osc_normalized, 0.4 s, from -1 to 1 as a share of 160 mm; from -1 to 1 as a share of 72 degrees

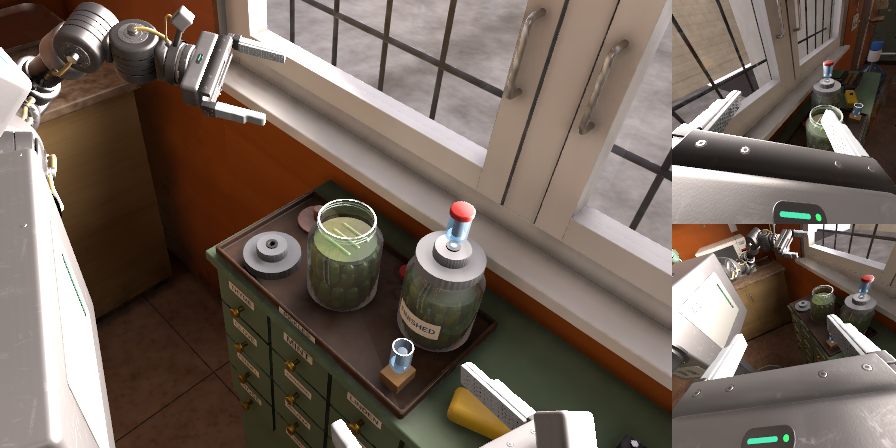R 379 -227 383, -7 94 -32, 100 7 0, 110. L 450 363 330, 84 -51 -15, -53 -76 -39, 110. Camera 214 -415 803, 31 66 -69, 92 -39 5

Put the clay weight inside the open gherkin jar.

[-0.001, -0.002, 0.000, 0.000, 0.000, -0.001, -1.00, 0.184, -0.018, -0.176, -0.089, 0.038, 0.049, -1.00]
